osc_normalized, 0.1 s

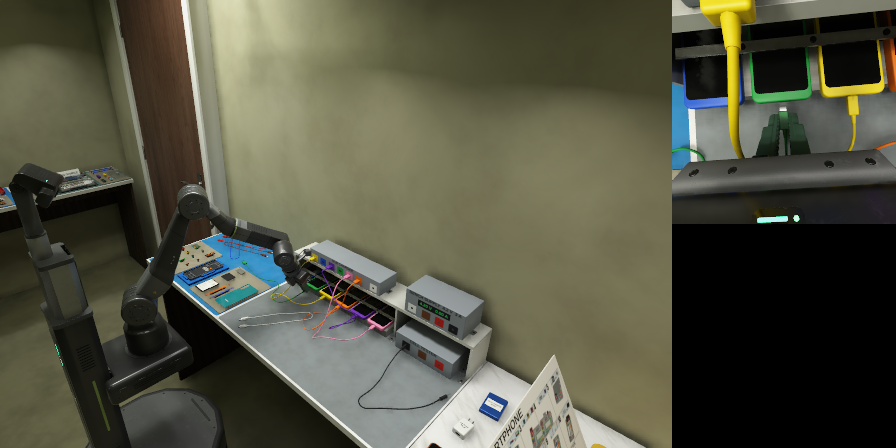R 611 -272 46, 46 0 -89, 1 -100 0, 11. Base. Camera -312 -1365 1013, 64 64 -43, 71 -71 1

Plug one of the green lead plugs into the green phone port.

[0.012, 0.000, 0.000, 0.000, 0.000, 0.000, 1.00, 0.000, 0.000, 0.000]
